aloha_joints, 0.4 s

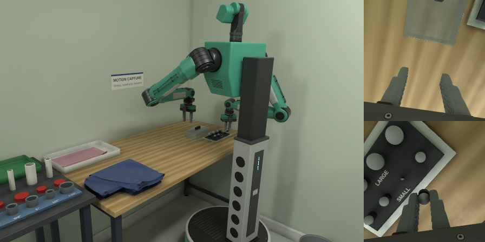R joints -28 16 -11 127 4 -92 48, 278 -257 71, 8 -6 -100, -49 -87 1, 16. L joints 51 21 -85 104 53 -89 6, 440 8 147, 0 0 -100, -97 -25 0, 47. Torso joints 851. Base. Camera -1026 1310 702, 73 -62 -27, -64 -77 3
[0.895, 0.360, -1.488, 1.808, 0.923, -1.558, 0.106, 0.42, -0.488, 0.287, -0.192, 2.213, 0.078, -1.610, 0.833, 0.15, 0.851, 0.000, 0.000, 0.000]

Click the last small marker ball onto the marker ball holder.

[0.895, 0.360, -1.488, 1.809, 0.923, -1.559, 0.107, 0.42, -0.393, 0.248, -0.221, 2.144, 0.063, -1.633, 0.837, 0.00, 0.851, 0.000, 0.000, 0.000]
